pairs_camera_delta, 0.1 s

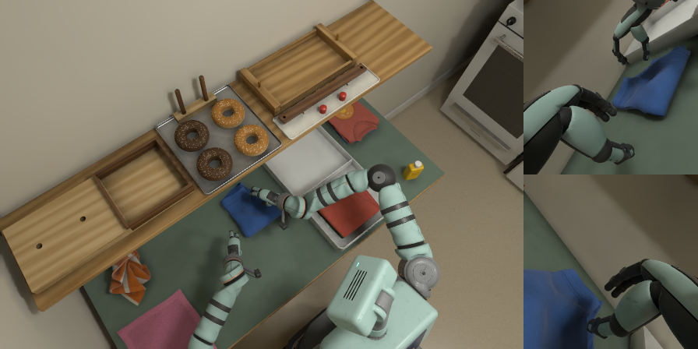R -14 93 1505, -41 16 90, -75 -63 -22, 43, tips 12 11 105, 18 67 106, 3 67 106. L -94 252 1413, -5 16 99, 12 98 -15, 45, tips 13 -12 105, 18 -67 105, 3 -70 105. Base. Camera 1473, -1 -45 -89

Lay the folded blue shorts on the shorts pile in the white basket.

R: position x=+34 y=+17 z=-9 rotation rx=+0.2 ry=-1.6 rz=-2.1 grip=+1 thumb thumb_x=+0 thumb_y=-1 thumb_z=+0 middle middle_x=+0 middle_y=+1 middle_z=+0 | L: position x=+19 y=-14 z=+14 rotation rx=+5.9 ry=-1.7 rz=-1.9 grip=+2 thumb thumb_x=+0 thumb_y=+2 thumb_z=+0 index index_x=+0 index_y=-1 index_z=+0 middle middle_x=+0 middle_y=+1 middle_z=+0 | base forward=+0 left=+0 turn_left=+0.0
